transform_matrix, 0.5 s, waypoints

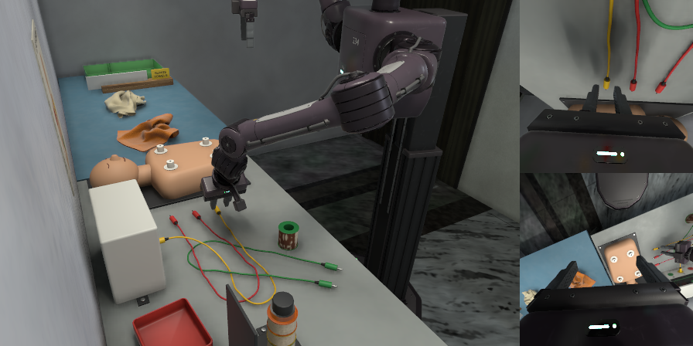R 400 -191 1216, 0 0 -100, 0 100 0, 110. L 530 146 847, 11 -49 -87, 98 22 0, 27. Base. Camera 581 1054 1448, -15 -86 -49, -98 17 1
right matrix: -1.000 0.000 -0.001 0.400 0.000 1.000 0.001 -0.191 0.001 0.001 -1.000 1.216; gripper: 0.110
left matrix: -0.192 0.975 0.108 0.530 0.845 0.220 -0.487 0.146 -0.498 -0.003 -0.867 0.847; gripper: 0.027
base: 0.000 0.000 0.000

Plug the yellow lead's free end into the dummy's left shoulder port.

right matrix: -1.000 0.000 -0.001 0.400 0.000 1.000 0.002 -0.191 0.001 0.002 -1.000 1.216
left matrix: -0.189 0.976 0.112 0.535 0.844 0.220 -0.490 0.128 -0.502 0.002 -0.865 0.818
